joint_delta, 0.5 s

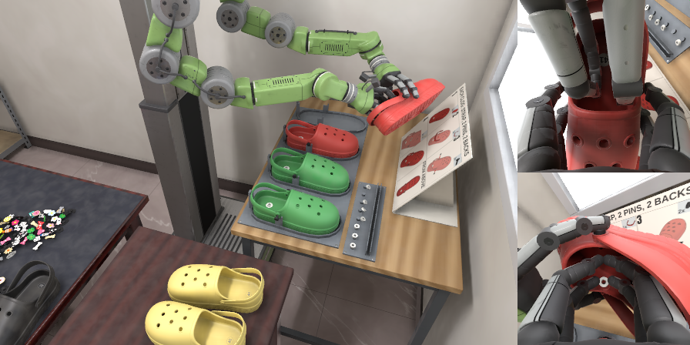R joints -26 -25 69 49 2 -30 128, 641 58 258, 85 36 -38, 21 -90 -39, 0, tips 18 -7 146, 18 7 146, -18 13 146, -18 -14 146. L joints 7 -10 72 29 84 -74 -52, 658 73 264, 55 -73 -41, -29 29 -91, 110, tips 19 64 149, 18 -62 150, -18 -53 152, -18 54 152. Torso joints 795. Base. Camera 615 -1040 898, -28 70 -66, 94 35 -3

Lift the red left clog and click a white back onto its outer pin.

R498507490494491509505500t500502499i500497498m500495498r500505498 L500500500500501500500484t500448498i499579481m499571479r499428479 B500500500
